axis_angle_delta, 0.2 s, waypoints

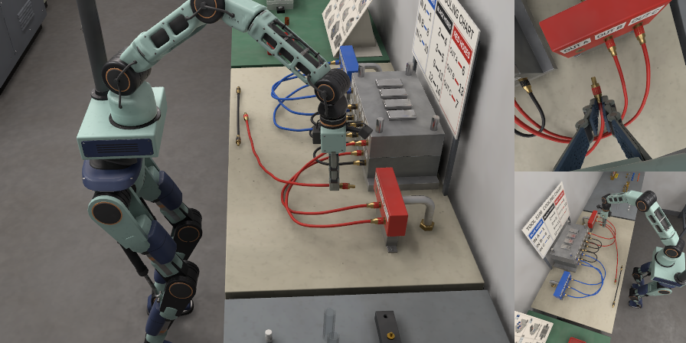R 581 -273 114, 6 -3 -100, -12 -99 2, 9. Base. Camera 384 -1483 1095, 0 79 -61, 100 -2 -3

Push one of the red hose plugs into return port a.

position: 3.3 0.9 -1.9; rotation: 0.04 -0.07 1.00 6.6; gripper: 0.0
base: 0.0 0.0 0.0
